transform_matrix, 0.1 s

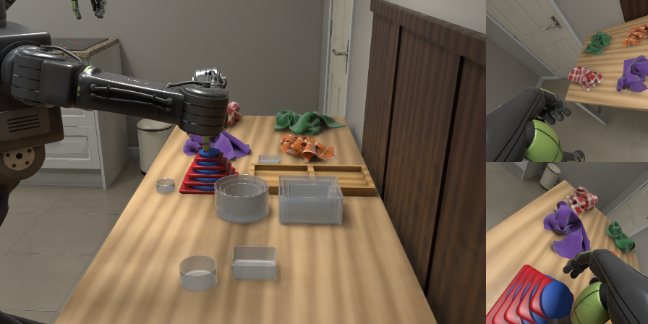R 502 -113 127, -1 1 -100, 67 74 0, 71, tips 15 3 125, 24 90 125, 7 90 125, -10 41 66, -22 39 60. L 398 372 446, 0 0 -100, -100 0 0, 55, tips 15 -12 124, 21 -82 126, 4 -82 125, -12 -83 122, -27 -84 109. Base. Camera -258 -1211 591, 58 72 -37, 78 -63 0
right matrix: -0.744 0.668 -0.008 0.502 0.668 0.744 0.009 -0.113 0.012 0.002 -1.000 0.127; gripper: 0.071; thumb: 0.015 0.003 0.125; index: 0.024 0.090 0.125; middle: 0.007 0.090 0.125; ring: -0.010 0.041 0.066; little: -0.022 0.039 0.060
left matrix: 0.000 -1.000 -0.002 0.398 -1.000 0.000 -0.002 0.372 0.002 0.002 -1.000 0.446; gripper: 0.055; thumb: 0.015 -0.012 0.124; index: 0.021 -0.082 0.126; middle: 0.004 -0.082 0.125; ring: -0.012 -0.083 0.122; little: -0.027 -0.084 0.109
base: 0.000 0.000 0.000

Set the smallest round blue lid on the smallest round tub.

right matrix: -0.744 0.668 -0.008 0.502 0.668 0.744 0.009 -0.113 0.012 0.001 -1.000 0.123; thumb: 0.015 0.004 0.125; index: 0.024 0.090 0.126; ring: -0.010 0.041 0.065; little: -0.021 0.039 0.060
left matrix: 0.000 -1.000 -0.002 0.398 -1.000 0.000 0.000 0.372 0.000 0.002 -1.000 0.446; middle: 0.004 -0.081 0.125; little: -0.028 -0.085 0.109
